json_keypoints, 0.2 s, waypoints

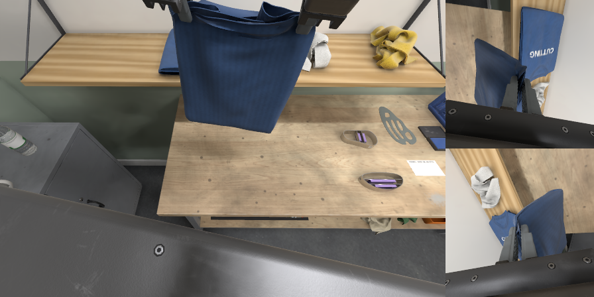R 465 -51 741, 57 1 -82, -82 4 -57, 7. L 470 148 742, 57 7 -82, 82 -5 57, 9. Base. Head 12 57. Camera 121 12 874, 53 11 -84, 20 -98 0
{"right": {"points": [396.0, -52.0, 839.7, 476.0, -51.6, 749.2, 453.6, -50.6, 733.5]}, "left": {"points": [401.1, 140.5, 839.9, 481.6, 147.6, 750.0, 457.8, 149.0, 733.5]}, "base": [0.0, 0.0, 0.000], "head": [0.202, 1.000]}

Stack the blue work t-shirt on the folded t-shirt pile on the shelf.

{"right": {"points": [393.2, -50.2, 840.7, 472.1, -49.9, 749.5, 452.2, -49.0, 735.5]}, "left": {"points": [398.4, 142.1, 840.8, 477.6, 149.4, 750.0, 456.9, 150.5, 735.5]}, "base": [0.0, 0.0, 0.120], "head": [0.200, 1.000]}
